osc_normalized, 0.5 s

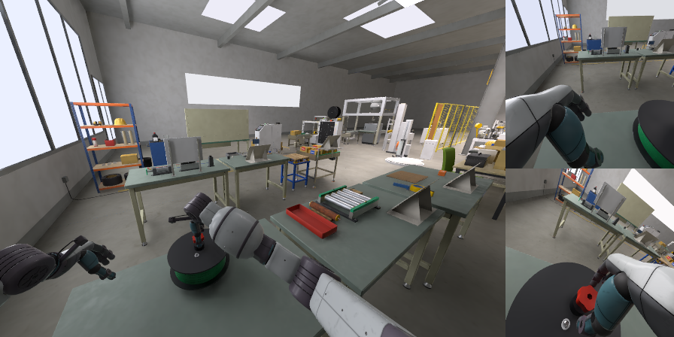R 839 -40 191, 0 0 -100, 100 -8 0, 46, tips 21 13 153, 22 103 154, 9 55 93. L 758 274 224, 17 -46 -87, -94 -35 0, 75, tips 22 -11 153, 29 -106 154, 6 -106 155. Base. Camera 135 -34 739, 89 -35 -30, -36 -93 0

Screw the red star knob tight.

[-0.414, -0.036, 0.006, 0.000, 0.000, 0.000, 0.24, 0.000, 0.000, 0.000, 0.000, 0.000, 0.000, 0.000, 0.000, 0.000, 0.000, 0.000, 0.000, 0.000, 0.000, 0.000, -0.26, 0.000, 0.000, 0.000, 0.000, 0.000, 0.000, 0.000, 0.000, 0.000, 0.000, -0.001, -0.001]
